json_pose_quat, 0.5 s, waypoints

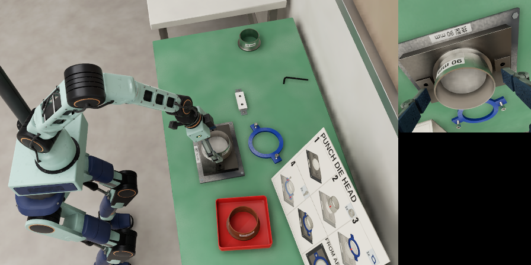R 554 51 63, 36 4 -93, -9 100 0, 125. Base. Camera 561 -768 1446, -4 53 -85, 100 -5 -8
{"arm": {"position": [0.554, 0.051, 0.063], "rotation": [0.185, -0.043, 0.982, 0.010], "gripper": 0.125}, "base": [0.000, 0.000, 0.000]}

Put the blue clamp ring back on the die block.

{"arm": {"position": [0.569, 0.053, 0.116], "rotation": [0.183, -0.030, 0.983, 0.008], "gripper": 0.138}}
